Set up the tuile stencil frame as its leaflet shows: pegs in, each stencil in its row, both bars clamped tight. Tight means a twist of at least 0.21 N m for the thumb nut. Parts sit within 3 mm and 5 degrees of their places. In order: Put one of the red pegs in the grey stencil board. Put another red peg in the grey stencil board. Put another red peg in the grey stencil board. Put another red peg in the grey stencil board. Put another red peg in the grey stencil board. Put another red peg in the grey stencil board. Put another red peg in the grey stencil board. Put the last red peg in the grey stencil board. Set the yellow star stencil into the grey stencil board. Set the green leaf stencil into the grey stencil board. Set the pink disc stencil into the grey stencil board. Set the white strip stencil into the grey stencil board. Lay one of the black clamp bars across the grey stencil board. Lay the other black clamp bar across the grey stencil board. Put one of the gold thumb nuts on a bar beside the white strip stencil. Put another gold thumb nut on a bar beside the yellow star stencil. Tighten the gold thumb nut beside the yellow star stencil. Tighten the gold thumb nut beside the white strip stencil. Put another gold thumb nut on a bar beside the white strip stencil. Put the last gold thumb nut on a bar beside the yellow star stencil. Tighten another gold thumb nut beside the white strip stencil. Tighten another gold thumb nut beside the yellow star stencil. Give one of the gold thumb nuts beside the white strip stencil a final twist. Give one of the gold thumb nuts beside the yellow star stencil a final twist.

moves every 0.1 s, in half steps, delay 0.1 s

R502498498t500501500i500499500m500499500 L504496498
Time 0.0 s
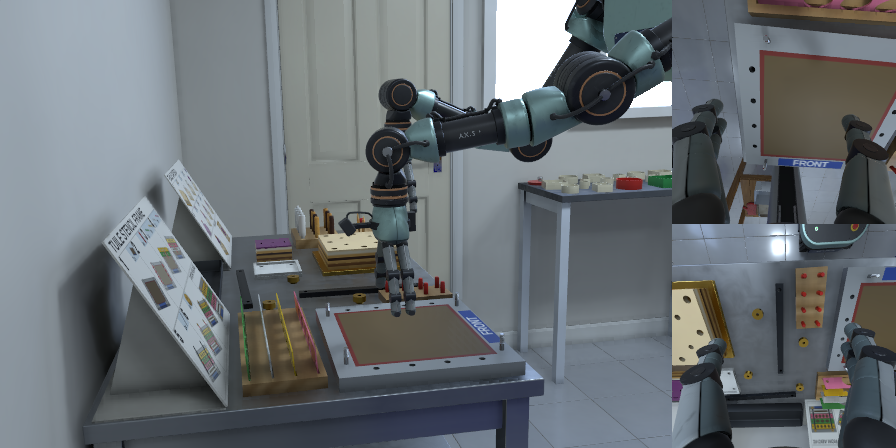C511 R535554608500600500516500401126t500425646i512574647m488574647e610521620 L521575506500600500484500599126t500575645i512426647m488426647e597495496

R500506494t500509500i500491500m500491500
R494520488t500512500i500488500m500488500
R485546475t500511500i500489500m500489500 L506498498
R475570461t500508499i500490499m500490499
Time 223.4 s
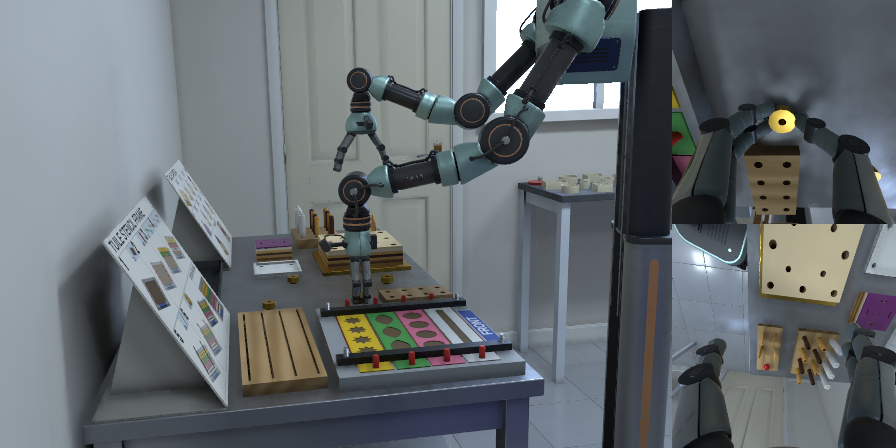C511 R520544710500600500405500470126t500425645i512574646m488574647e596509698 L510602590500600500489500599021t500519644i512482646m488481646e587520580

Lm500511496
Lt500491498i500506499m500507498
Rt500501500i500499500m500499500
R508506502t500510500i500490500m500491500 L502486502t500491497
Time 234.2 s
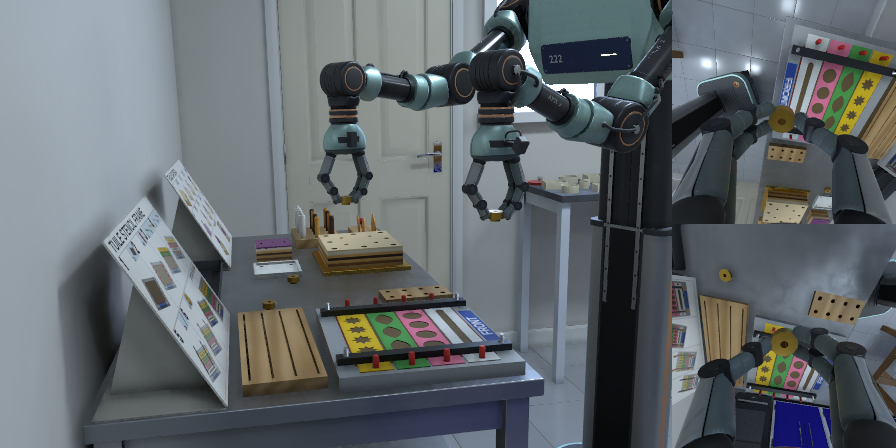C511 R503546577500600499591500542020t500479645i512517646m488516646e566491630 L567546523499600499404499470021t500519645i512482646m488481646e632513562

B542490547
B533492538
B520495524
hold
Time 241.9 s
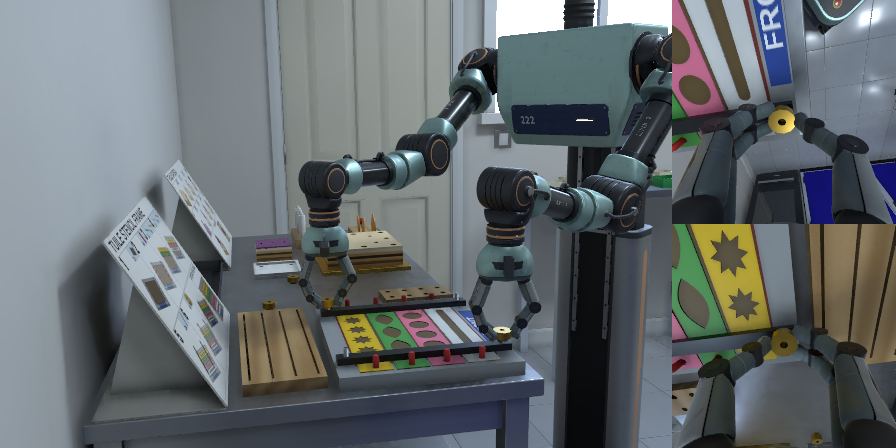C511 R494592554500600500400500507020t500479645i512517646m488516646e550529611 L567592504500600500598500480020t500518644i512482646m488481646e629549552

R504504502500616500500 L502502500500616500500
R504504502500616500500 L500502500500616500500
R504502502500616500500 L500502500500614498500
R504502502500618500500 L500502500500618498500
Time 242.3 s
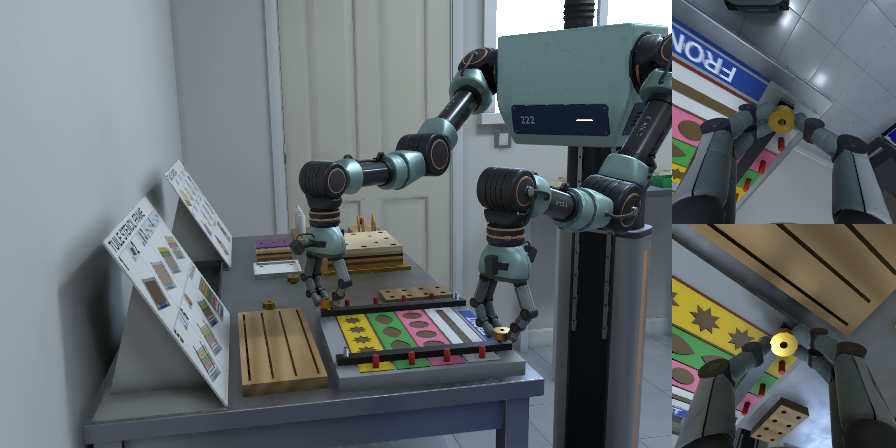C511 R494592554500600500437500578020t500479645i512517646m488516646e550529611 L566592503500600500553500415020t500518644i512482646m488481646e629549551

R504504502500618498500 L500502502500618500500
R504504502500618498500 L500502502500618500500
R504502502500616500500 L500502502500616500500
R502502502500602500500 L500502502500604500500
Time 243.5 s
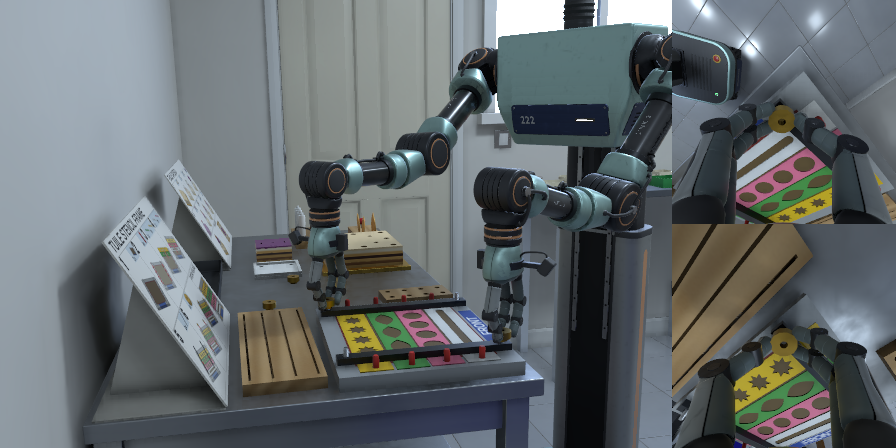C511 R494592553500600500551500586020t500479645i512517646m488516646e550528611 L566592503501600500439500421020t500518644i512482646m488481646e628548551

hold
R502498502
hold
L502498502
hold
Rt500514495i500490496m500489496 Lt500483493i500513496m500514495
R502500502500498500500t500506499i500496499m500495499 L502500502500498500500t500493497i500505498m500506498
R502502502500492500500t500499500i500501500m500501500 L502502502500492500500t500501500i500499500m500499500
R502502502500474500500t500498500i500502500m500502500 L502502502500476502500t500502500i500498500m500498500
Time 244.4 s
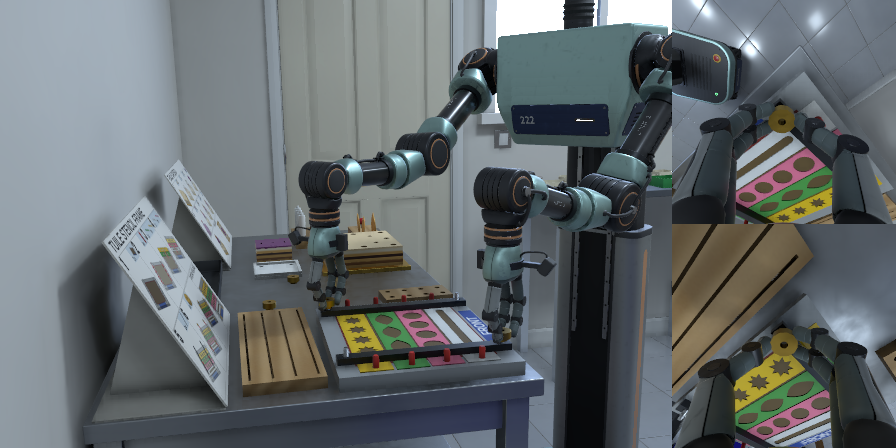C511 R494592553500600500549500587021t500479646i512518646m488516646e550528611 L566592503500600500440500420021t500519645i512482646m488481646e628548551

R502500502500454500500t500497500i500503500m500503500 L502500502500454500500t500502500i500497500m500497500
R502496502500426500500t500497500i500503500m500503500 L502496502500426500500t500502500
R502492502500402500500 L502494502500400500500i500498500
R502492502500386500500t500500499 L504494502500386500500
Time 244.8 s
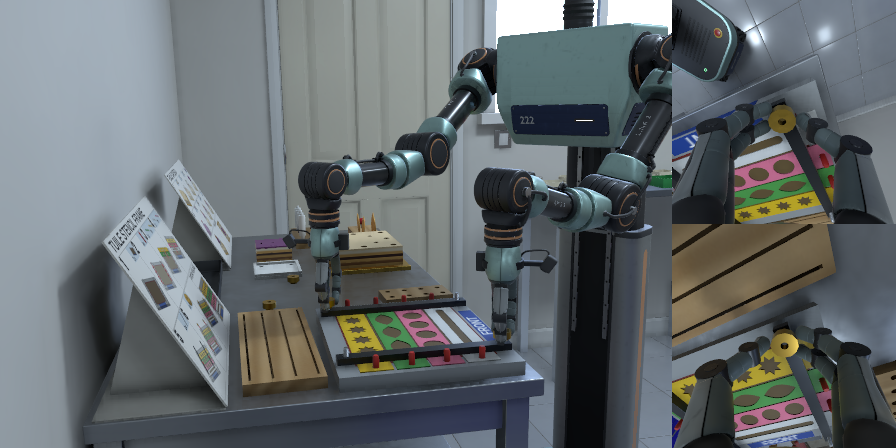C511 R494592553500600500510500599028t500475646i512521646m488520646e549528611 L566592503500600500477500403027t500522645i512479646m488478646e628549551

R504494502500382500500t500501500i500501500m500503500 L504496502500382500500t500501500i500499500m500499500
R504496502500380500500i500501500 L504496502498380500500i500499500
R504498502498382500500i500502500 L504498502498382500500t500501500i500499500
R504498504498384500500t500499500m500502500 L502498502500384500500t500502500i500499500
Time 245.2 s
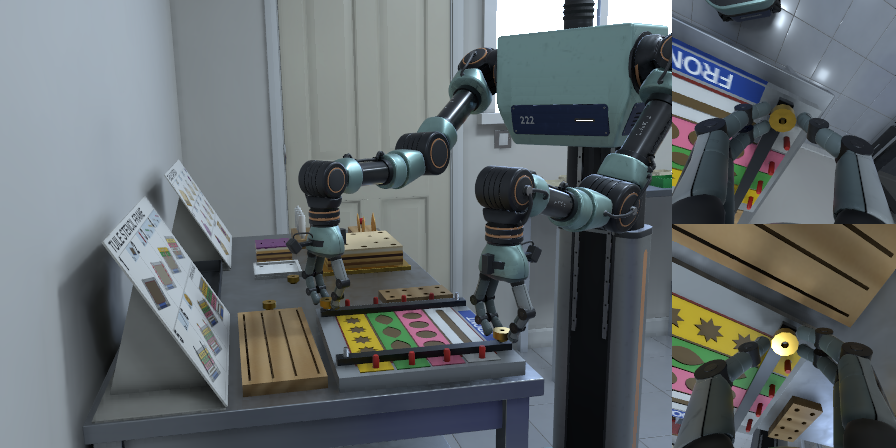C511 R494592553500600501433500574029t500476645i512522646m488522646e549528610 L566591503500600500558500418029t500523645i512478646m488477646e628549551

R504498506500382500500 L502498502500382500500m500499500
R502498504500380500500 L502498502500380500500
R502498502500380500500 L502498502500380500500
R502496504500382500500 L502498502500382500500i500499500
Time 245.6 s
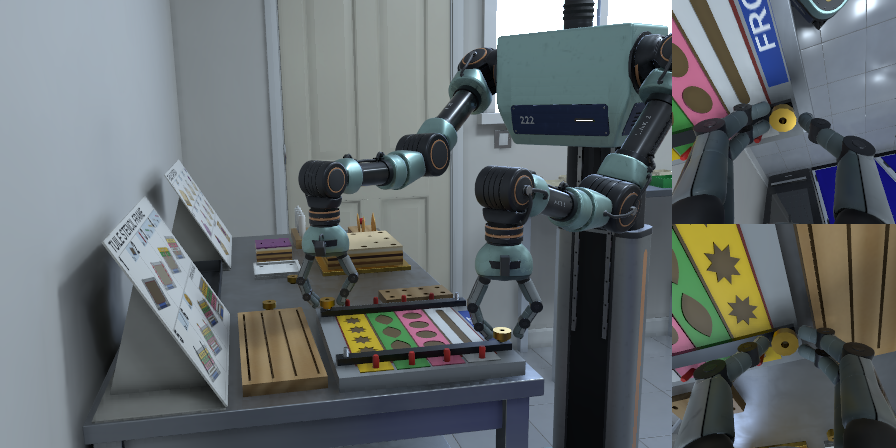C511 R494592554500600500400500497032t500475645i512524646m488524646e550529611 L566591504500600500600500490032t500525645i512477646m488476646e628549551

R504496504500384502500 L502498502498384500500
R502498504500380500500 L502498502498382500500
R502498502500382500500 L502498504500382502500
R500498502500380500500 L500498502500380502500
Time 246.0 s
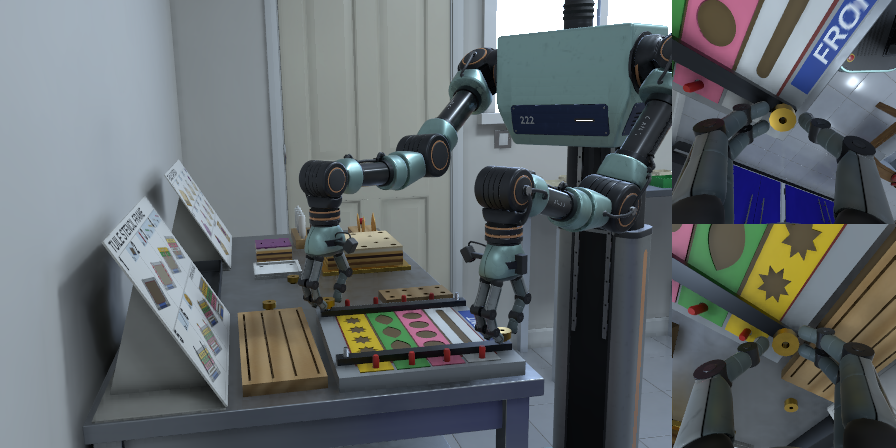C511 R494592554500600500436500423032t500475645i512524646m488524646e550529611 L566591504500600500573500568032t500525645i512476646m488476646e628549552

R502498502500382500500 L500500502500382500500
R502496502500382500500 L500498502500382500500
R502496504500380500500 L502498502500380500500
R502498502500382500500 L502498502498382500500
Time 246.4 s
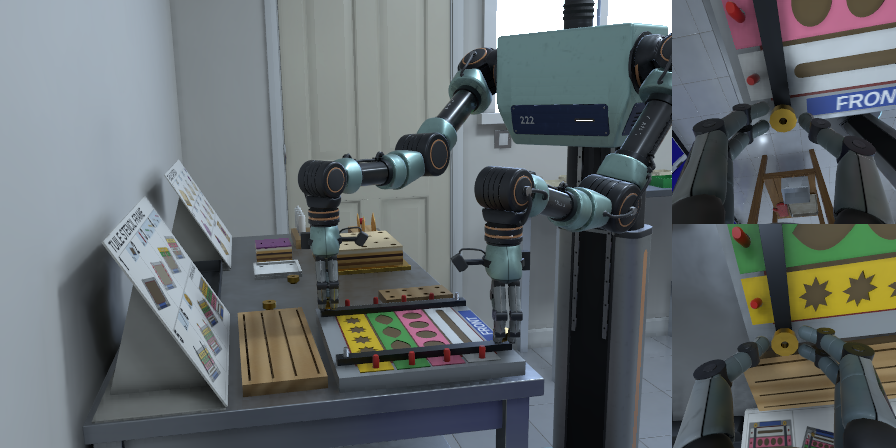C511 R494592554500600500517500401032t500475645i512524646m488524646e550529611 L566592504500600500496500600032t500525645i512476646m488476646e628549552

R502498502500384500500 L502498500498384500500
R502496502500382500500 L500498500500382500500
R502498502500380500500 L500498500500380500500
R502498500500382502500 L502498500500382500500
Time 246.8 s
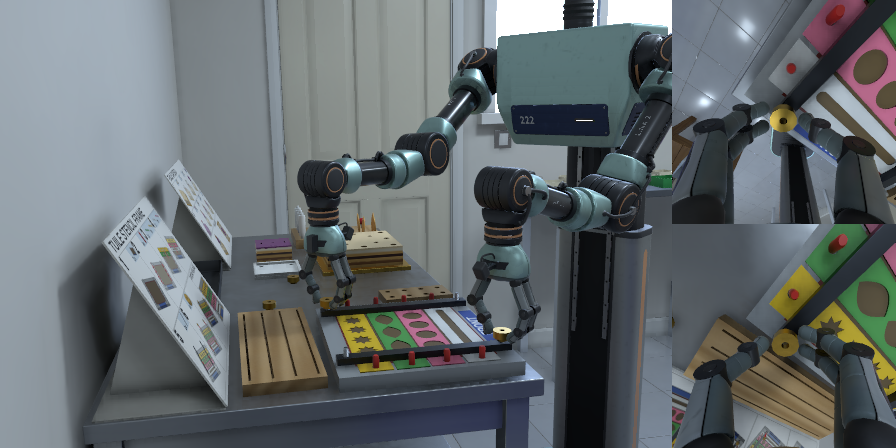C511 R493592554500600500585500448032t500475645i512524646m488524646e549528611 L566592504500600500422500563032t500525645i512476646m488476646e628549552

R502498500500382502500 L502498500500382500500
R504496500500380500500 L502498500500380500500
R504496502500384500500 L502496500498386500500
R502496502500418500500 L502498500498418500500
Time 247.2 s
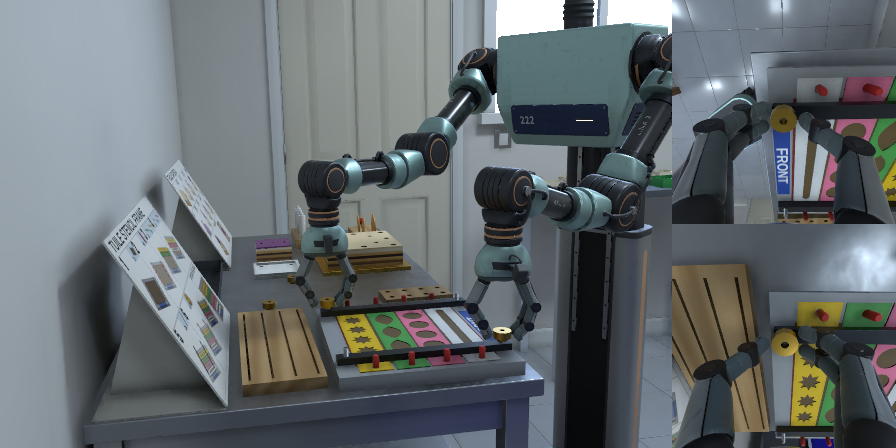C511 R493592553500600500596500529032t500475645i512524646m488524646e549528611 L566592504500600500401500484032t500525645i512476646m488476646e628549551

R502498502500464500500 L502498502500464500500
hold
L502498502500500500500
hold
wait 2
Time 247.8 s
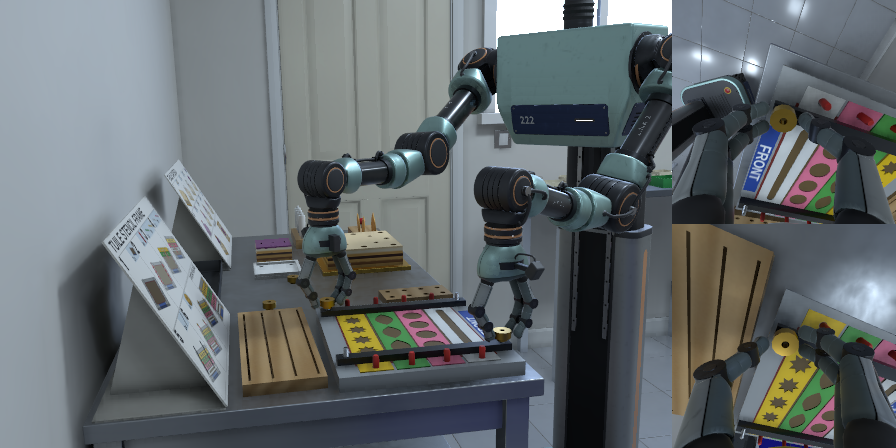C511 R493592553500600500585500552032t500475645i512524646m488524646e549528610 L566592504500600500409500459032t500525645i512476646m488476646e628549551

hold
R502498504
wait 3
R504496502500504500500t500505500i500496500m500495500 L502498500500504500500t500497500i500504500m500504500
R504496502500510500500 L502498500500510500500
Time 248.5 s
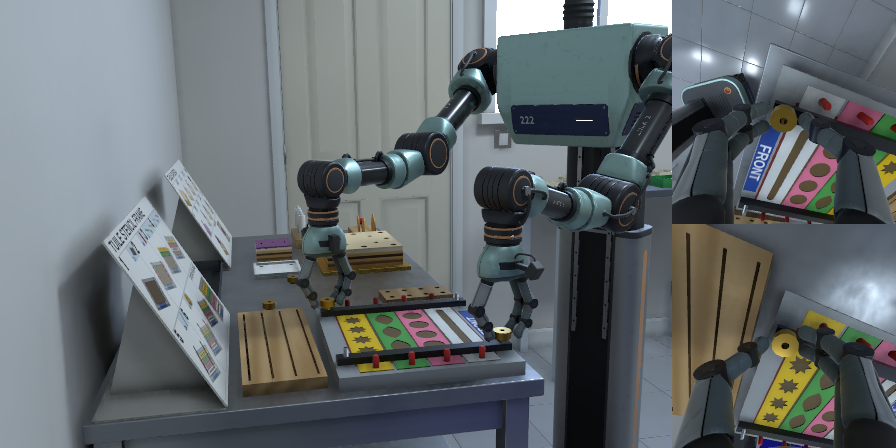C511 R493592554500600500585500552032t500475645i512524646m488524646e549528611 L566592504500600500409500459032t500525645i512476646m488476646e628549551

R502496502500528500500t500505500i500496500 L502496500500528500500t500497500i500504500m500504500
R502498502500550500500t500504500i500496500m500496500 L502496502500552502500t500497500i500504500m500504500
R502498504500580500500t500510496i500494498m500493498 L500498502500580502500t500497500i500504500m500504500
R502498504500606500500t500517493i500488496m500486495 L502500502500604500500t500501500i500500501m500499500
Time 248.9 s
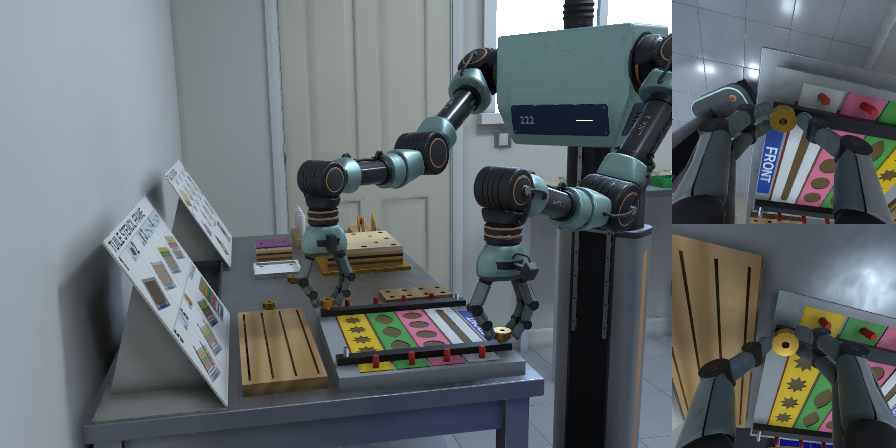C511 R493591554500600500594500535024t500479646i512520646m488520647e549528611 L566591503500600500402500478025t500522645i512480646m488480646e628549551

R502498504500616500500t500518492i500488495m500486494 L502498502500614500500t500489496i500508497m500508497
R502496504500618500500m500486495 L502498502500618500500t500478490i500517493m500517493
R504496504500618502500t500518492i500487495m500485494 L502498502500618500500t500471486i500522491m500523491
R504496502500618502500t500520491i500486495m500484494 L504498502500618500500t500473487i500520492m500521492
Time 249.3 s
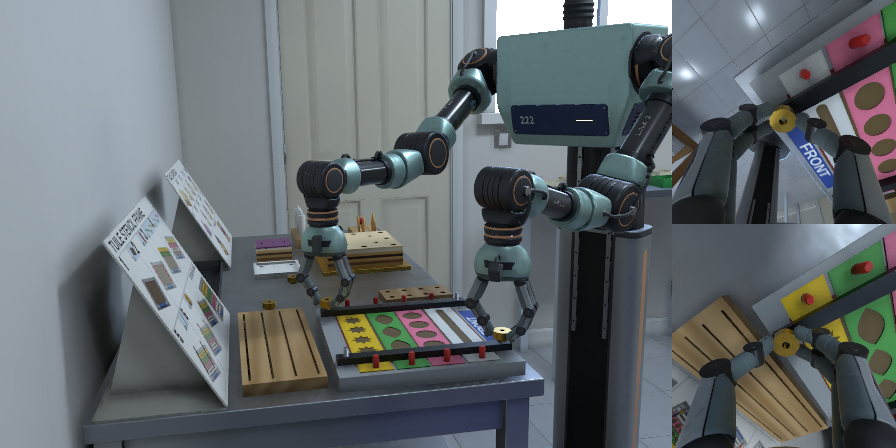C511 R493592554501600500590500457020t500481645i512518646m488519646e549528611 L566592504500600500416500554021t500520644i512483646m488482646e628549551

R504496502500618500500i500485495m500483494 L504498502500618500500
R502496502498618500500 L504498502500620500500t500474488
R502496502500620500500 L504498502500620500500t500475488i500519492m500520492
R502496502500620500500 L504498500500618500500t500476489i500518493m500519492
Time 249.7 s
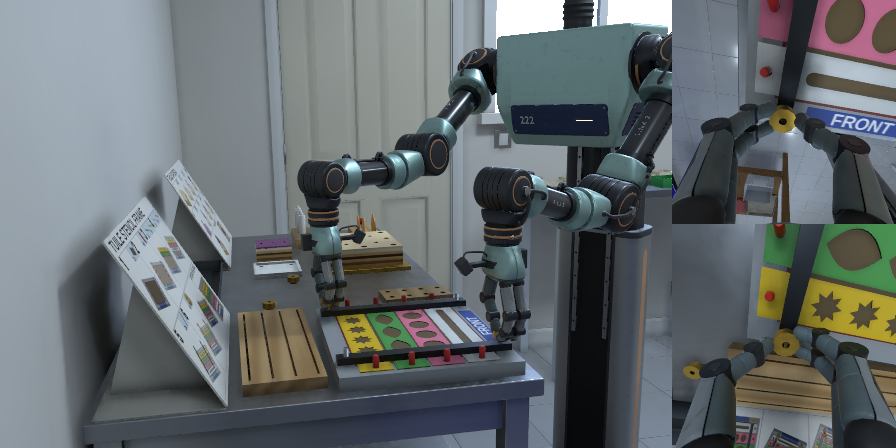C511 R493592554500600500527500404020t500481645i512518646m488519646e550529611 L566592504500600500486500599019t500519644i512483646m488483646e628549552

R502496502500620502500 L504498500500618500500
R502496502500620502500 L504498500502620500500t500477490m500518493
R502496502500618500500 L504498500502620500500i500517493
R500496502500618500500 L504498498500620500500
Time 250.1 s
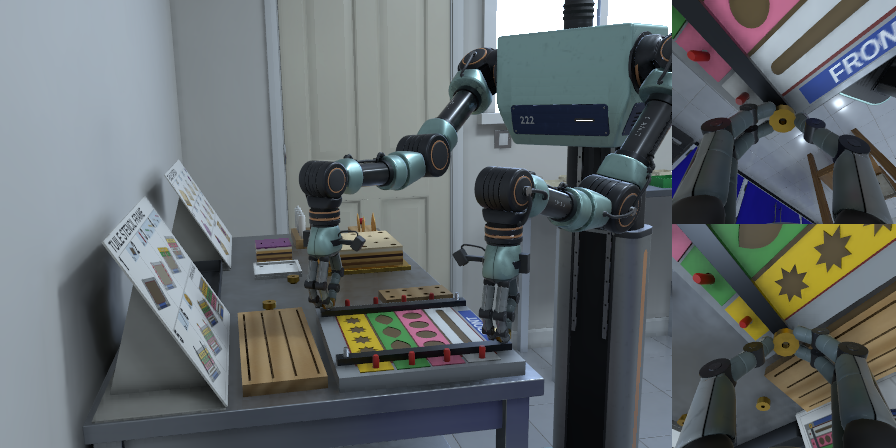C511 R494592554500600500445500416020t500481645i512518646m488519646e550529611 L566592504500600500565500576019t500519644i512483646m488482646e628549552

R500496502500620500500 L504498498500618500500
R500496502500620500500 L502498498500620500500
R500496502500620500500 L502498498500620500500t500478490
R500496502500620502500 L502498498500618500500i500516494m500517493
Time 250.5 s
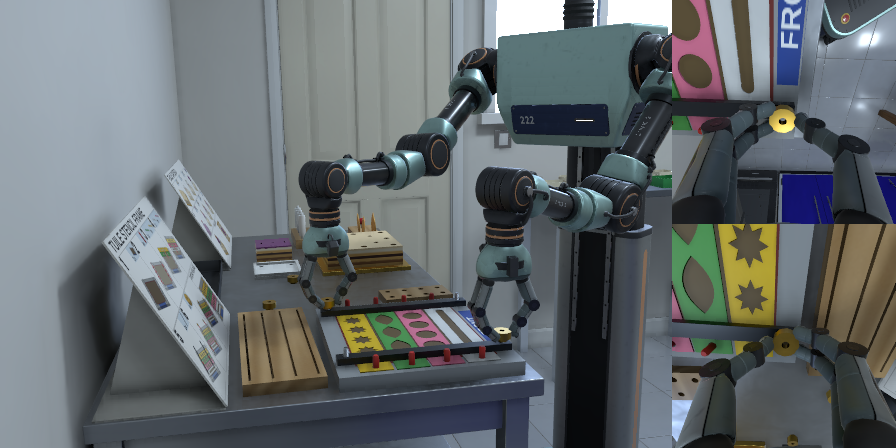C511 R494592554500600500401500486020t500481645i512518646m488518646e550529611 L566592504500600500600500501020t500519644i512483646m488482646e628549551

R500496502500620502500 L502498498500618500500
R500496504500620500500 L502498500500620500500t500479491
R500496504500618500500 L500498500500618500500
R500496504500618500500 L500498500500616500500
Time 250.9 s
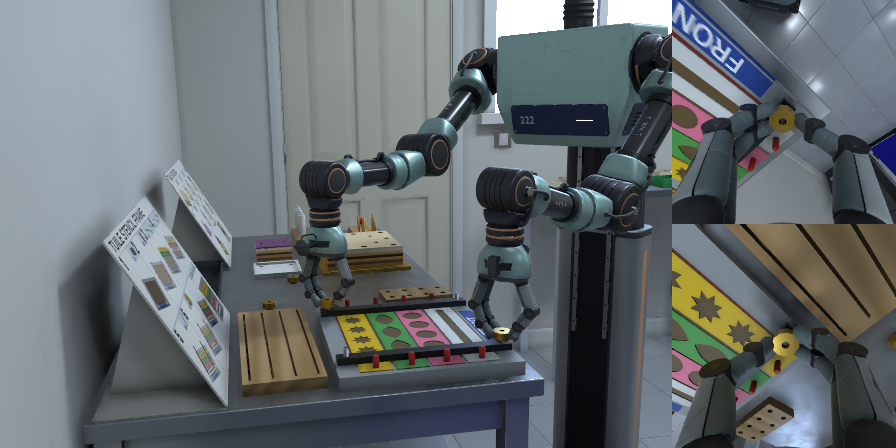C511 R494592553500600500425500566020t500481645i512518646m488518646e550528611 L566592503500600500566500425020t500519644i512483646m488482646e628549551

R500496504500618500500t500519492i500487495m500485494 L500498500498618500500
R500496504500618500500 L500498500498620500500
R500496504500618500500 L500498502500618500500
R500496504500612500500 L500498502500612500500
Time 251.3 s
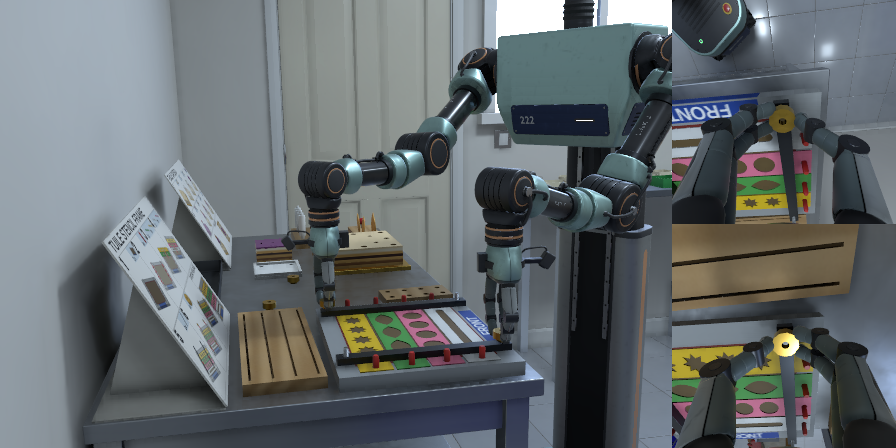C511 R493592553500600500500500600020t500481645i512518646m488518646e549528611 L566592503500600500488500401020t500519644i512483646m488482646e628549551

R502496504500574500500 L500498502500574500500
hold
R502496504500504500500
hold
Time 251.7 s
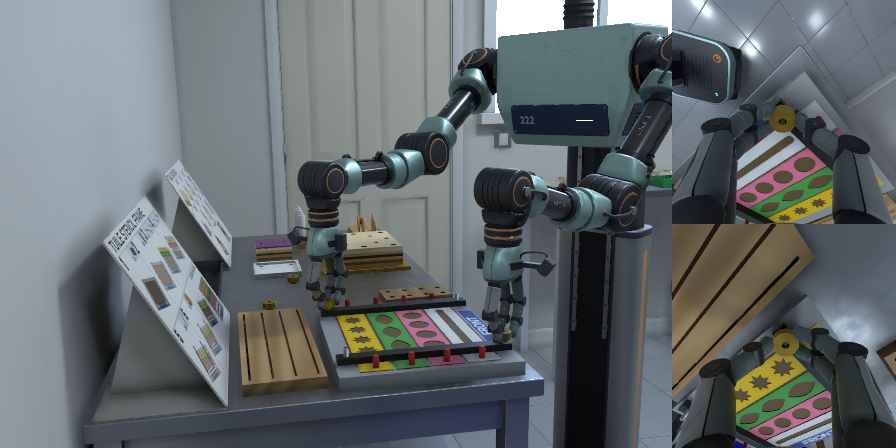C511 R493592553500600500551500586020t500481645i512518646m488518646e549528611 L566592503501600500439500421020t500519644i512483646m488482646e628549551

Rt500514494i500490497m500488496 Lt500484494i500512496m500513496
R502496504500496500500t500505498i500497499m500496499 L502498502500496502500t500495498i500504499m500505499
R502496504500490500500t500499500i500501500m500501500 L502498502500490502500t500501500i500499500m500499500
R502496502500472500500t500498500i500502500m500502500 L502498500500472500500t500502500i500498500m500498500
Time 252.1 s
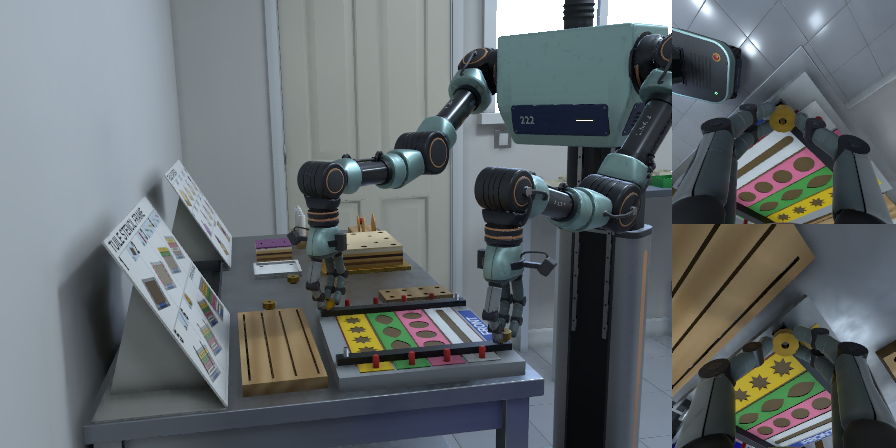C511 R493592553500600500549500587021t500480645i512518646m488519646e549528611 L566592503500600500441500419021t500520644i512482646m488482646e628549551

R502498502500450500500t500497500i500503500m500503500 L502498500500450500500t500502500i500497500m500497500
R504498502500418500500 L502498502500420500500
R506498502500394500500t500499500m500502500 L502498502500396500500t500501500
R506498502500384500500i500501500 L502498502500384500500
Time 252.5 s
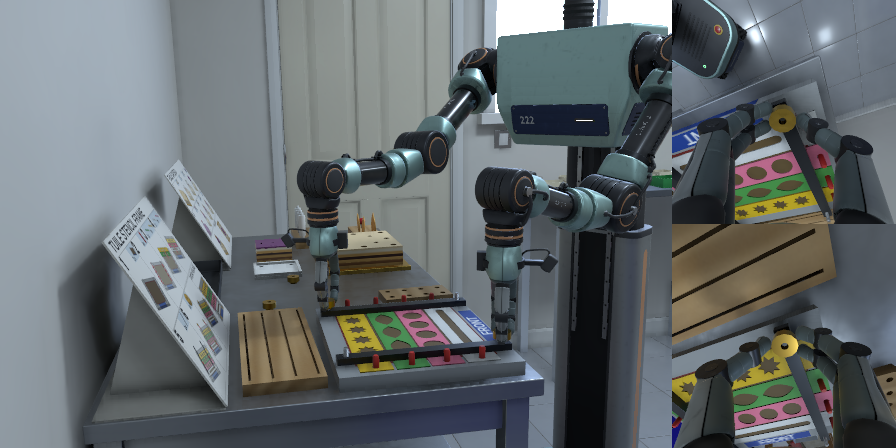C511 R493592553500600501506499600028t500477645i512521646m488522646e549527610 L566592503500600500481500402027t500522645i512479646m488478646e628549551

R504498502498384500500i500501500 L504498500500382500500t500501500i500498500m500499500
R504498502498382500500t500499500i500502500 L504498502500382500500i500498500
R504498504500380500500i500501500 L504498502500380500500i500498500m500499500
R504496504500384500500i500501500m500501500 L502498502500382500500t500501501m500499500
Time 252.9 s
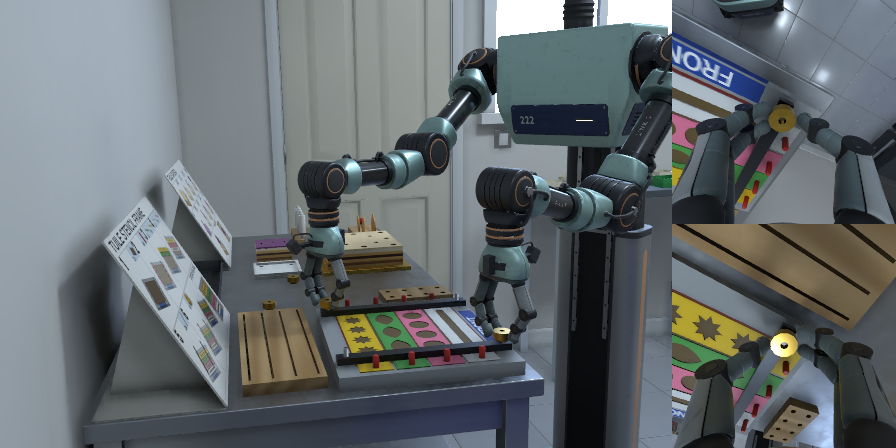C511 R494592553500600500430500571029t500476645i512522646m488523646e549528611 L566592503500600500561500421029t500523645i512478646m488478646e628549551

R504496504500380500500t500499500 L502498502500380500500i500499500m500499500
R502498504500380500500i500501500 L502498502500380500500t500501501m500499500
R502498504500382500500 L502498504500382500500t500501500
R502496502500382500500 L502498504500384500500
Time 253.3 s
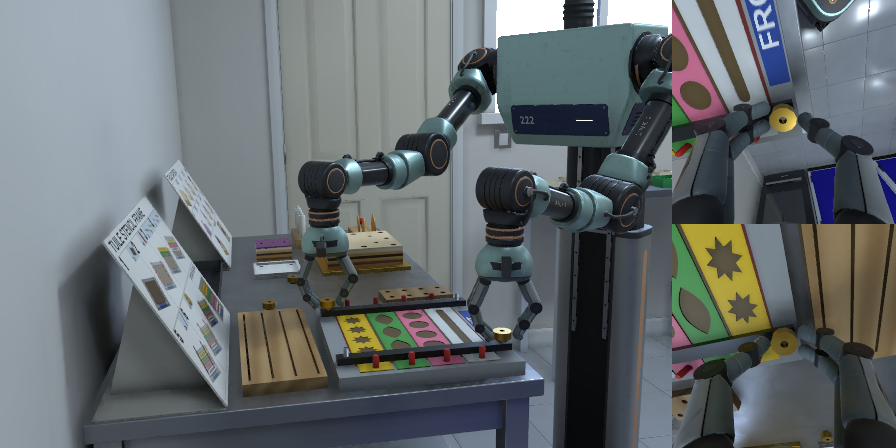C511 R494592554500600500400500493031t500475645i512523646m488524646e550528611 L566592503500600500600500495031t500524646i512477646m488477646e628549551

R502496504500382500500 L502498502500384500500
R502498504500382500500 L502498502500382500500
R502498504500384500500 L502498502500382500500
R502498502498382500500 L500498502500380500500
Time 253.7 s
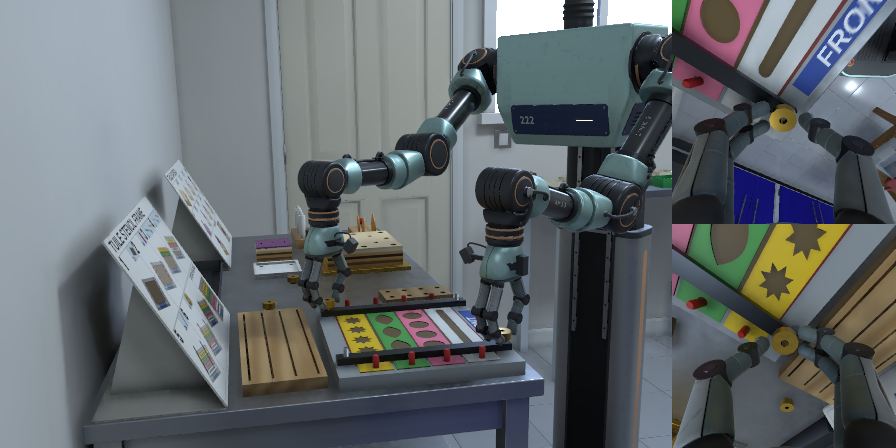C511 R493592554500600501440501420031t500475645i512523646m488524646e549528611 L566592504500600500570500572032t500525645i512477646m488476647e628549551

R502496502498384500500 L500498502500384500500
R502498502500380500500 L500498502498382500500
R502498502500380502500 L502498502498380500500
R502496502500382502500 L502498502500382500500
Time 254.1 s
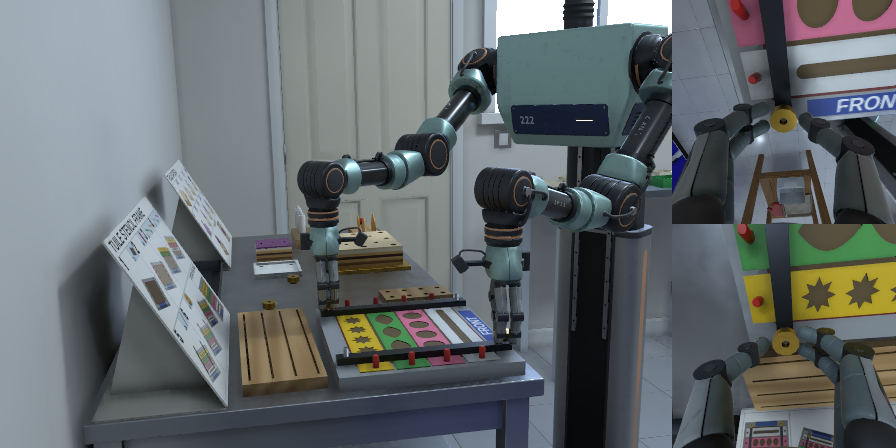C511 R493592554500600500519500402031t500475645i512523646m488524646e549528611 L566592504500600500493500600032t500525645i512476646m488476647e628549552

R502496502500380500500 L502496500500380500500
R502496500500382500500 L500496500500382500500
R502498502500382500500 L500498500500382500500
R502498502500380500500 L500498500498380500500
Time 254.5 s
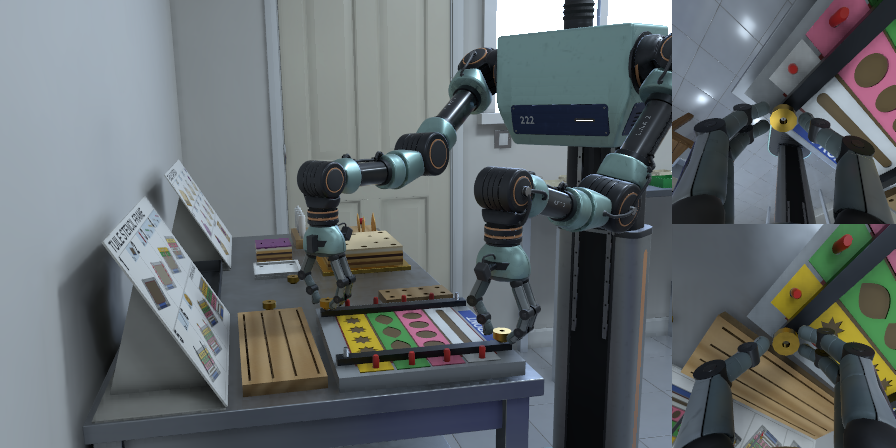C511 R493592554500600500587500450031t500475645i512523646m488524646e549528611 L566592504500600500420500560032t500525645i512476646m488476647e628549551

R502498500500380500500 L502498500498380500500
R502496500500382502500 L502498500500382500500
R504496502500390502500 L502498500500390500500
R504498502500426500500 L502498500500426500500
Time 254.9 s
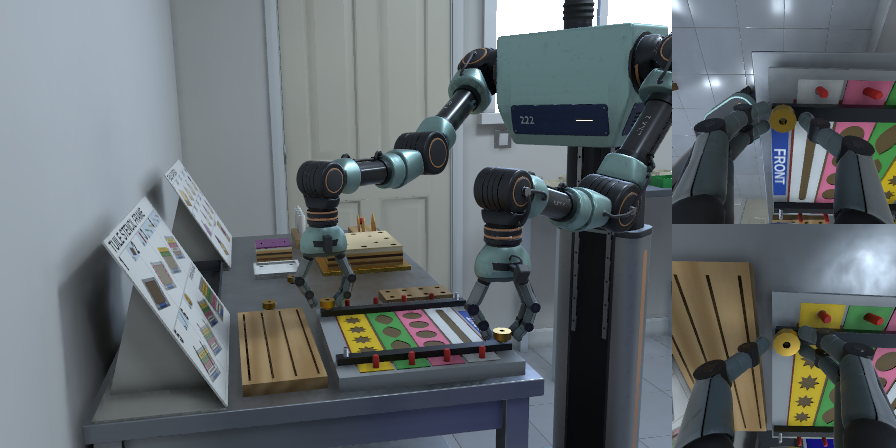C511 R493592554500600500595500532031t500475645i512523646m488524646e549528611 L566592503500600500402500480032t500525645i512476646m488476647e628549551

hold
hold
hold
R504498504500504500500t500503500i500497500m500496500 L502498502500504500500t500496500i500504500m500504500
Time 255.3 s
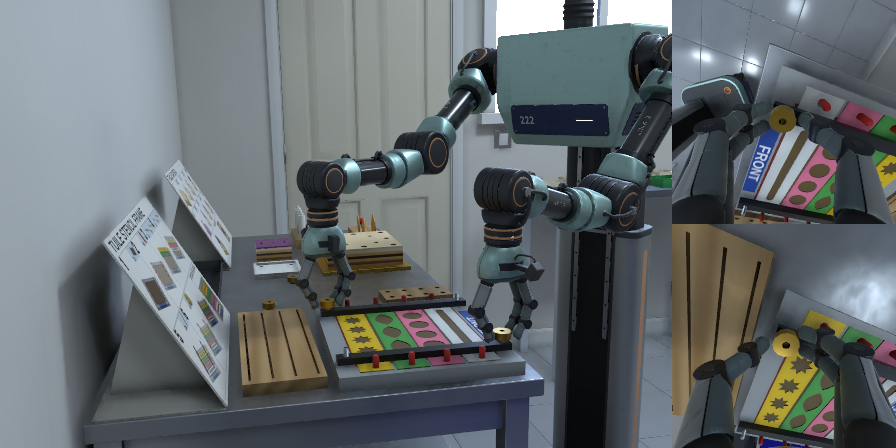C511 R493592553500600500585500552031t500475645i512523646m488524646e549527611 L566592503500600500409500459032t500525645i512476646m488476647e628549551

R504498504500510500500t500504500i500496500m500495500 L502498502500510500500t500495500m500505500
R504496502500528500500t500504500 L502498502500528500500i500504500
R502496502500552500500t500504500i500496500m500496500 L502496502500552500500t500499500i500501500m500501500
R502496502500580500500t500505499m500496499 L502496502500580500500t500492497i500505498m500505498
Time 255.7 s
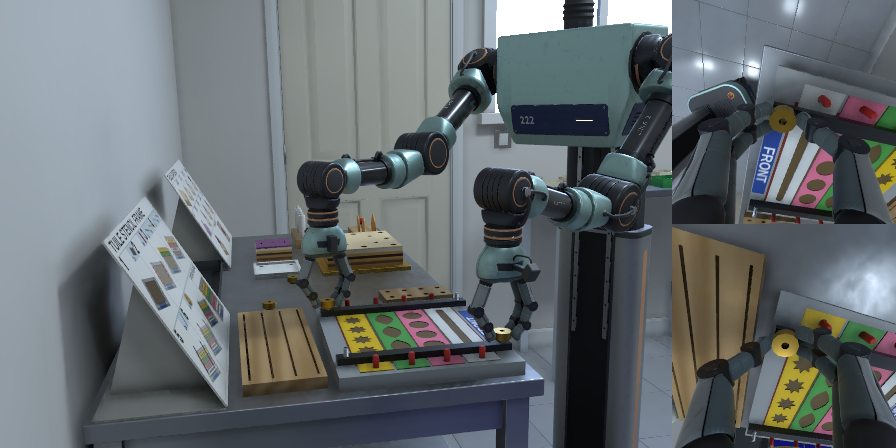C511 R493592554500600500592500539025t500478645i512520646m488521647e549528611 L566592503500600500404501472024t500521646i512480646m488480647e628549551

R502498504500604502500t500515494i500490496m500487495 L502498502500604502500t500482492i500513495m500513495
R504498504500616502500t500523489i500482493m500480492 L502498502500616502500t500474487i500519492m500519492
R504496504500620500500t500524488i500480492m500478491 L504498502500620500500t500476488i500518493m500519492
R504496504500620500500 L504498502500620500500t500475488i500518493m500520492
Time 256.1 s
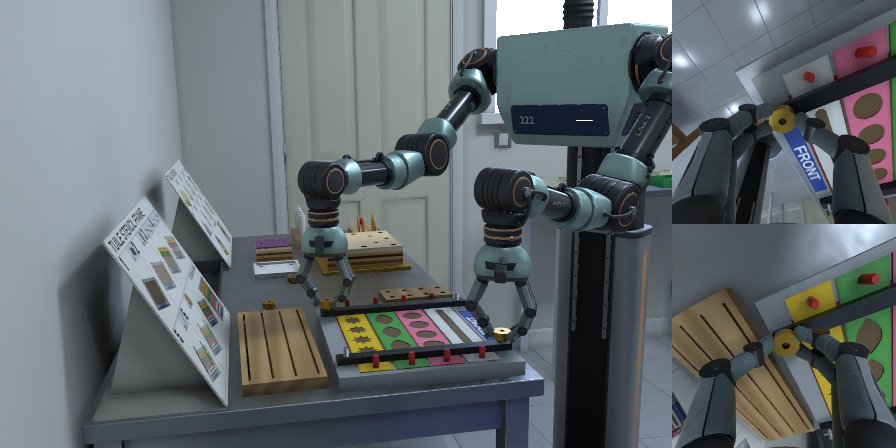C511 R493592554500600500594500467020t500482644i512518645m488519646e549528611 L566592504500600500411500545020t500519644i512482645m488482646e628549551

R502496502500618500500t500523489i500482493m500480492 L504496502500618500500t500474488i500519493m500520492
R502496502500618500500t500522490 L504496500500618500500
R502496502500618500500i500483494 L504498500500618500500
R502496502500618502500m500481493 L504498500500618500500
